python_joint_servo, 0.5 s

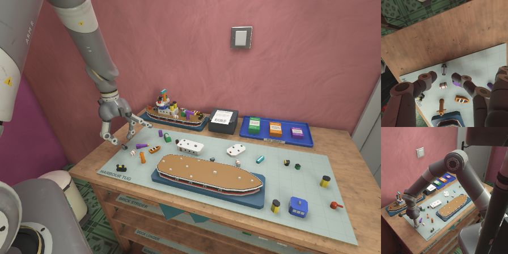R joints -33 37 21 105 -32 48 46, 409 407 66, 0 0 -100, 100 9 0, 34, tips 0 -30 176, 30 122 159, 0 27 178, -30 122 159. Torso joints 702. Base. Camera 191 -269 505, 56 64 -53, 73 -68 -5
arm.servo_j([-0.571, 0.650, 0.366, 1.834, -0.552, 0.840, 0.810])
arm.gripper.move(0.034)
arm.move_thumb(0.000, -0.030, 0.176)
arm.move_index(0.030, 0.122, 0.159)
arm.move_middle(0.000, 0.027, 0.178)
arm.move_ring(-0.030, 0.122, 0.159)
torso.move(0.702)
base.move(0.000, 0.000, 0.000)

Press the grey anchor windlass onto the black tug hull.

arm.servo_j([-0.571, 0.651, 0.365, 1.839, -0.551, 0.831, 0.814])
arm.move_thumb(0.000, -0.030, 0.175)
arm.move_index(0.030, 0.126, 0.155)
arm.move_ring(-0.030, 0.126, 0.155)
